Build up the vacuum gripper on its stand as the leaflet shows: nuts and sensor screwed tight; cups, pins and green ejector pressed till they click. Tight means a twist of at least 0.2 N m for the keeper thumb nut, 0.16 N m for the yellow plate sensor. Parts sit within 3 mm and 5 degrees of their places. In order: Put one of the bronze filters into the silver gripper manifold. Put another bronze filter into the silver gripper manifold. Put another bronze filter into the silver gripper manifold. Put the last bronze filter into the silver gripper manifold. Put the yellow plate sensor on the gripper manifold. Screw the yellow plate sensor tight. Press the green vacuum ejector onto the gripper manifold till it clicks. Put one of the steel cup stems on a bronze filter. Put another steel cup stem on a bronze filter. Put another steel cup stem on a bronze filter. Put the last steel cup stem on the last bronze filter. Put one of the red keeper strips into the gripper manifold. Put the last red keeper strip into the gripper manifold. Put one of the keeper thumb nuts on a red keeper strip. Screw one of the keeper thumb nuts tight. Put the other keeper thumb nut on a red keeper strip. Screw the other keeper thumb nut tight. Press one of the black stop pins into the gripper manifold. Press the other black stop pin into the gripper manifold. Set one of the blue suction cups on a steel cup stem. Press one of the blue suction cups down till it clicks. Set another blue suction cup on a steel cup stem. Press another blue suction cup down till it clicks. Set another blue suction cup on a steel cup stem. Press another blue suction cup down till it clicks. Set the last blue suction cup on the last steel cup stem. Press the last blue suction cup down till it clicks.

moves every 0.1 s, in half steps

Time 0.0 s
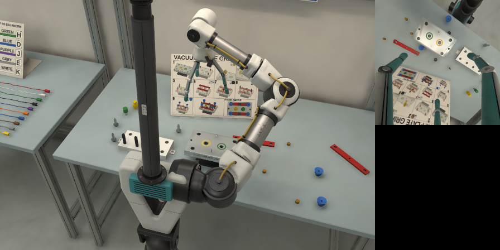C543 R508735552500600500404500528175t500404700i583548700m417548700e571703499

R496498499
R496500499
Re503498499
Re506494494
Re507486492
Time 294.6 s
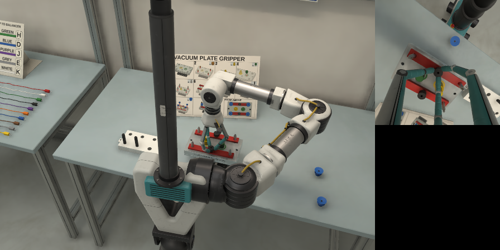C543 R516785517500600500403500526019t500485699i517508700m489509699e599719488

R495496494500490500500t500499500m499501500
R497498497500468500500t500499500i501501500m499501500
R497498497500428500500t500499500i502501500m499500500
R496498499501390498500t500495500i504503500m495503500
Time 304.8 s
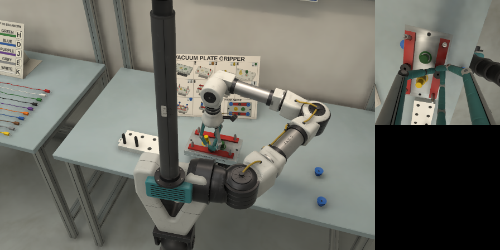C543 R516784516501600500440501420016t500487699i512494696m516506691e598721489

Rt500522492i480502494m505485495
hold
Ri481500494m505487495
R492500493499500502500t500513495i489504497m496492499
Rt500498499i504513503m478503506
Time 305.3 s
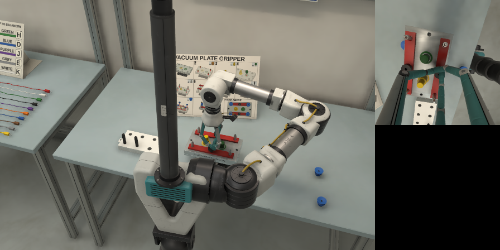C543 R516784517501600500438501421014t500489698i505489694m517503691e598721489

R492500493499486502500t500488501i516520505m465510508
R491500495499468502500t500499502i507515506m474504509
R490504497500454500500t500502502i506515506m473504510
R494508500500450500500t500505500i498507502m476505509e506502494
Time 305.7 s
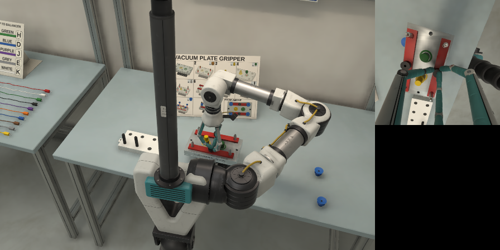C543 R516783516500600500447500415012t500484701i515504700m503504693e598721489

R494508500500462500500i496506501m473506510e506502494
R494508500500484500500t500503499i498503500m482502509
R493510502500522500500i499499499m489500507
R493510502500556500500m492500506
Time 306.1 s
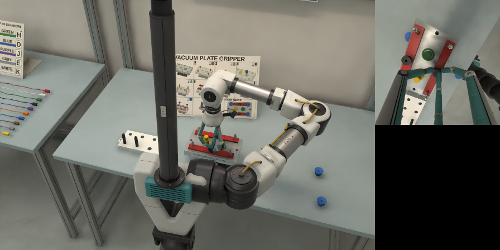C543 R516783516500600500458500409012t500484700i514509700m502503694e598721489

R495510503500582500500t500503499i499498499m492500506
R496510501500588500500m492500506
R498510499500568500500i499499500m492500506
R498510499500542500500t500503499m492500506
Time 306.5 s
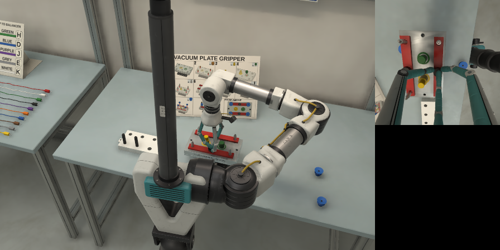C543 R515783516500600500424500434014t500483700i516507700m505502694e598720489

Rt500503499m492500506
Rm493500506
Rt500510497i487495496m497498502
Rt500519493i477489491m507493497
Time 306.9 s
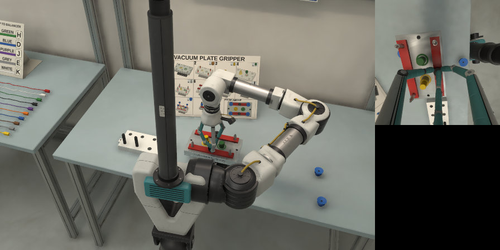C543 R515783517500600500419500441014t500483700i516507700m505501694e598720489

Rt500517494i479490492m509492496
R499510497500500500500t500504499i494497498m503498499
R494506500501498503500t500496502i504500502m495505503
R491504501502472501500t500494502i506500502m492507504
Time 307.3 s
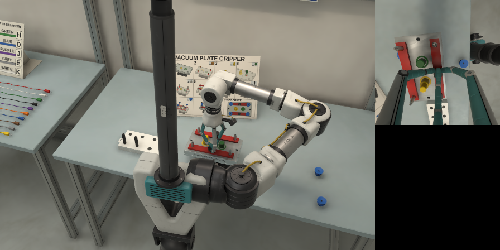C543 R516784516500600500419500442015t500486699i514508700m511496691e599721489

R492502500500440500500t500497501i503500501m494505503
R494500500500412500500m492505504
R494500498500404500500t500502500i499499500
R494502500500426500500i498499500m489505505
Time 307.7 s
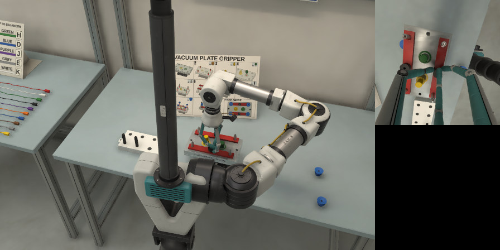C543 R516784516500600500439500421020t500482700i517508701m513498691e598722489

R494502498500462500500t500505499i494499499m483504510
R494502500500512500500t500503499i492498499m485502509e508500494
R494502500502552501500i492497499
R494504500501580503500t500510497i488493495m492498504
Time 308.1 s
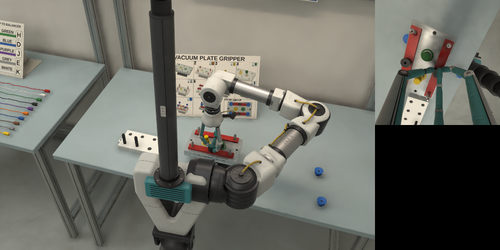C543 R516784516501600500449500414017t500484700i514507701m512499692e598721489

R494504500501588503500t500519493i478488489m502494498
R494504500499568502500t500525490i469484484m511491493
Ri469486486m511493494
R489500501500518500500t500520492m505495497
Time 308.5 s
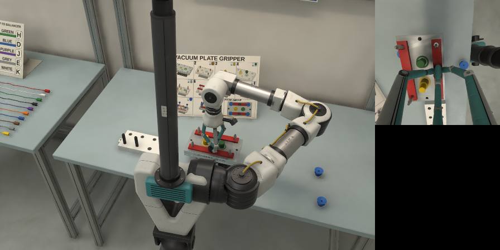C543 R517785516500600500421500439017t500490698i511505699m521490687e599721489

Rt500518493m499498500
hold
hold
R485498502501500503500t500513496i479494492
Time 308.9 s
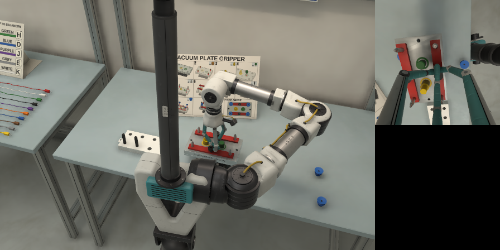C543 R517785516501600500418501442014t500492697i508498697m520487687e598721489

Rt500503499i495502499
R483496501501482503500t500498500i503506501
R485498500499456502500t500498500i503506501m499501500e507498492
R487498500499416502500t500499500i501507501m498502501e509506492
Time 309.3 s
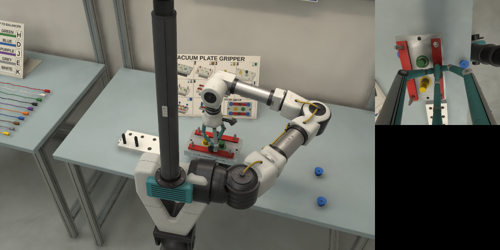C543 R516785516500600500422500437021t500486698i514498698m520488687e598721489

R490498499499386502500t500502499i499505500m499501500e509510492
R492500498500384500500t500502499i499506500m498501500e511514493
R494500498502402501500i497506500e509512492
R495498496502436501500t500503499
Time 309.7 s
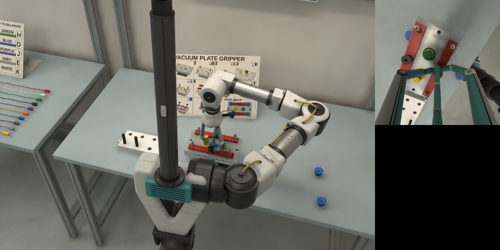C543 R516785517500600500467500406022t500485698i516505699m517489687e598722489

R497498497500470500500t500501500i494503499m484510511
R497498497500506500500t500509497i485494495m493504507
R495498496500536500500t500517494i476486490m507497498
R495500496500576500500t500519493i475484488m514493493
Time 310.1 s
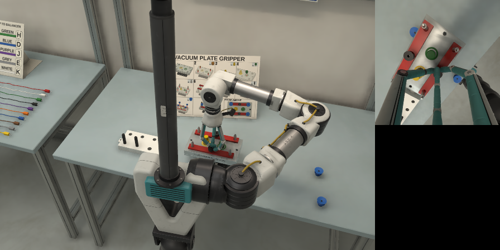C543 R516784517500600500476500403015t500486698i514506699m512492692e598722489

R492500498499606502500t500519493i474485488m511494494
R491498495499608502500
R491498495499592502500m500500501e507492492
R491498495500560500500i473490489
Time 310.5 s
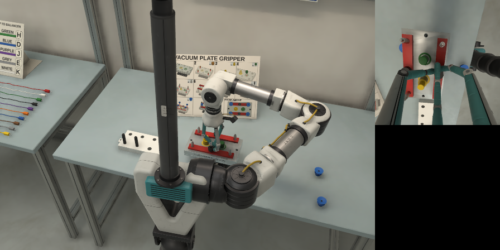C543 R517785517500600500428500430021t500489697i512499698m524486686e599721489

hold
Rt500517494i477495491m501499500
R485496500
hold
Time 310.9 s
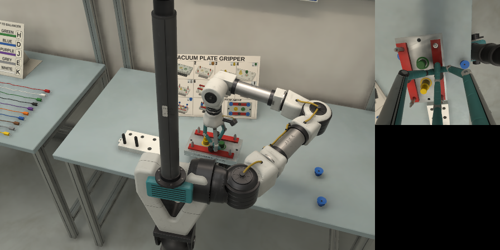C543 R517785516501600500419501442018t500491697i509497697m524486687e599720489

hold
R484496499501500503500t500513496i483496494m501500500
R484496499501498503500t500504499i494499498m501500500
R485496500499482502500t500500499i500501500m499500500
R487498500499456502500t500500499i500502499m498501500
